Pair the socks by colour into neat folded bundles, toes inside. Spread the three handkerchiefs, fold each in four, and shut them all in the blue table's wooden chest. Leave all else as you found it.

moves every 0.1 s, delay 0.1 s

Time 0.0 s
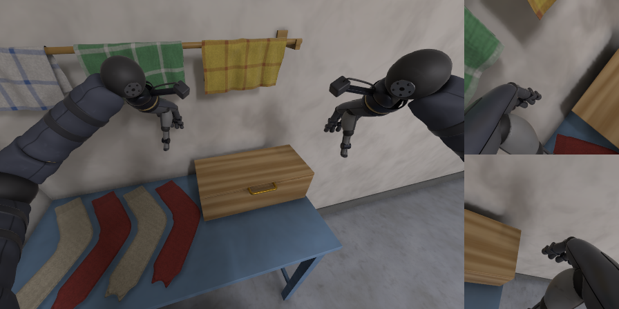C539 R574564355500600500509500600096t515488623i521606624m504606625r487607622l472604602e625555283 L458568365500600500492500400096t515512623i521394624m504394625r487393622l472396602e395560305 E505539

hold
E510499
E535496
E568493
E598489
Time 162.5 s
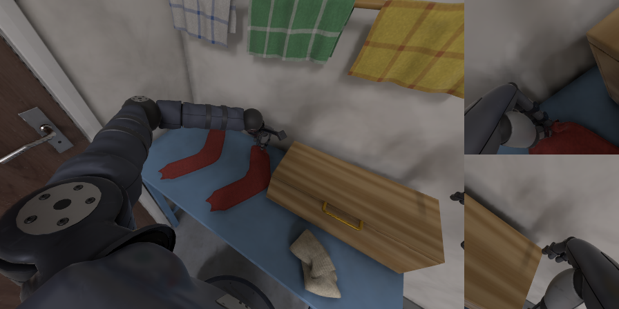C547 R621584290500600500557500582096t515488623i521606624m504606625r487607622l472604602e634560197 L535627386500600500444500417000t515462626i522450625m506451626r488453622l472451610e442563350 E535548

L491480488
L490480486
L489479485e487488498
L489480485
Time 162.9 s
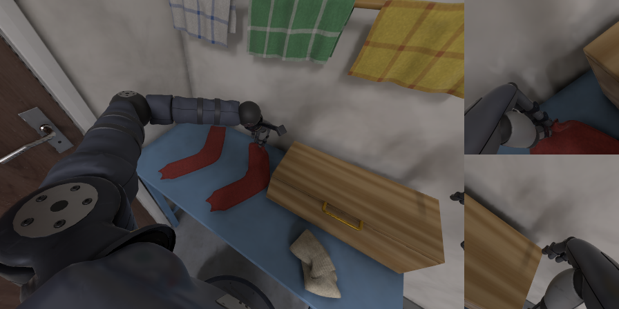C547 R621584290500600500557500582096t515488623i521606624m504606625r487607622l472604602e634560197 L531618380500600501444500417000t515462626i522450625m506451626r488453622l472451610e436558349 E535548

L489481484499500500500
L489481484
L489480485
L489480485
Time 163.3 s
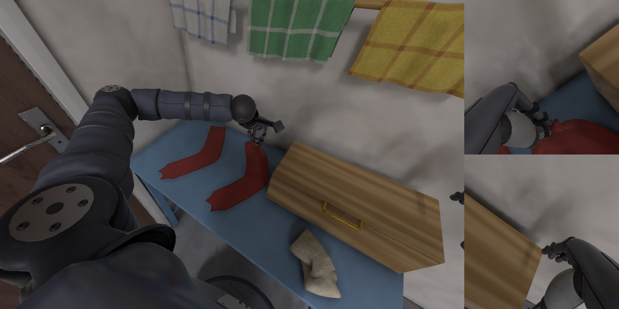C547 R621584290500600500557500582096t515488623i521606624m504606625r487607622l472604602e634560197 L526609373500600500444500417000t515462626i522450625m506451626r488453622l472451610e430555347 E535548

L489480485
L490479486
L491480487
L491479488
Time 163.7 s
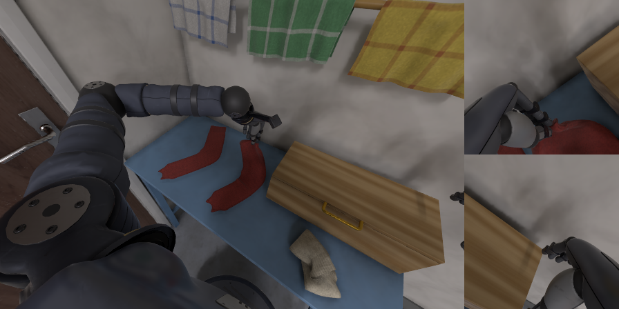C547 R621584290500600500557500582096t515488623i521606624m504606625r487607622l472604602e634560197 L521600366500600500444500417000t515462626i522450625m506451626r488453622l472451610e426552345 E535548

L490478488
L490479488
Re500501500 L490479488e491489496
L490478489
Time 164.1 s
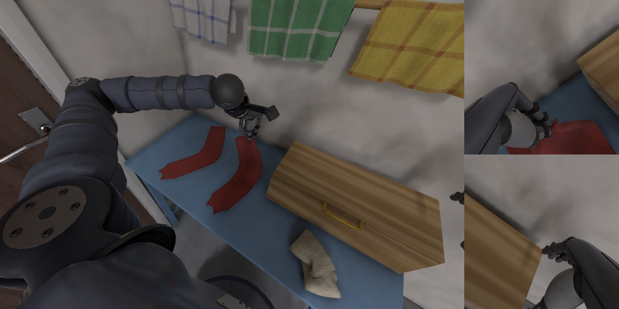C547 R621584290500600500557500582096t515488623i521606624m504606625r487607622l472604602e634560197 L517590361500600500444500417000t515462626i522450625m506451626r488453622l472451610e422548344 E535548

L489478489
L489478489
L489478490
L489478490
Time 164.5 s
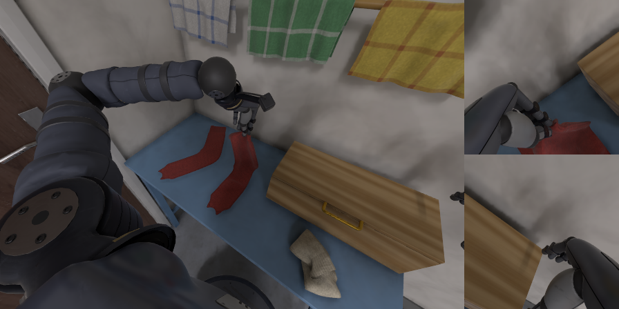C547 R621584290500600500557500582096t515488623i521606624m504606625r487607622l472604602e634560197 L512580356500600500444500417000t515462626i522450625m506451626r488453622l472451610e418545341 E535548

L490479490
L490479491
L489478492
L489477492
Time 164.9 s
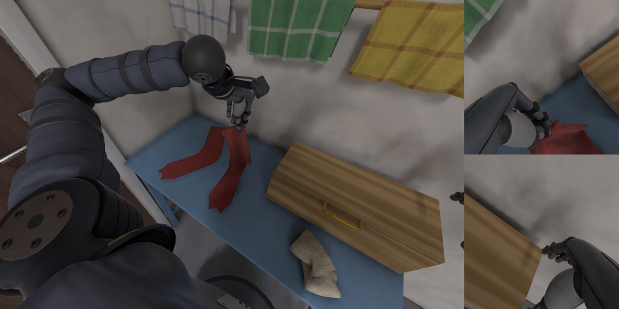C547 R621584290500600500557500582096t515488623i521606624m504606625r487607622l472604602e634560197 L508571352500600500444500417000t515462626i522450625m506451626r488453622l472451610e415542339 E535548

L488477493
L487476495
L486475496
L485475497
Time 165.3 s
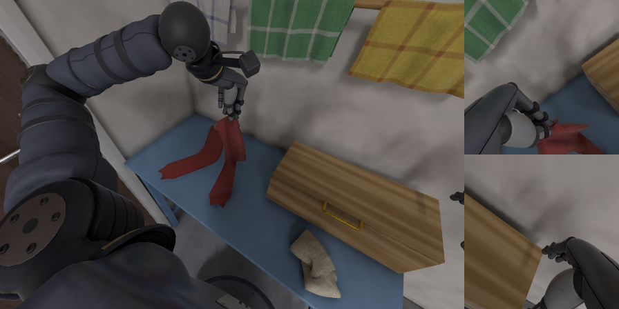C547 R621584290500600500557500582096t515488623i521606624m504606625r487607622l472604602e634560197 L502560349500600500444500417000t515462626i522450625m506451626r488453622l472451610e412540337 E535548

L483476498
L482479498
L482482499
L482485500
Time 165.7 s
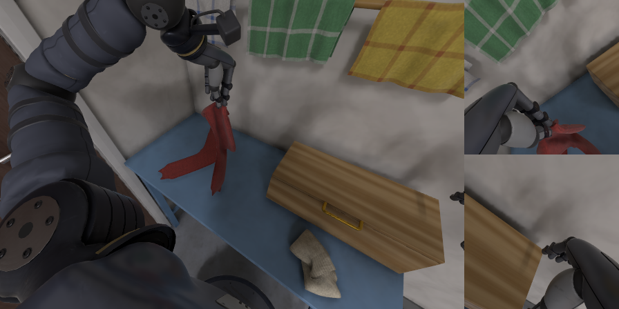C547 R621584290500600500557500582096t515488623i521606624m504606625r487607622l472604602e634560197 L494550348500600500444500417000t515462626i522450625m506451626r488453622l472451610e408539334 E535548

L482489500
L480492501
L478493502
L476495503
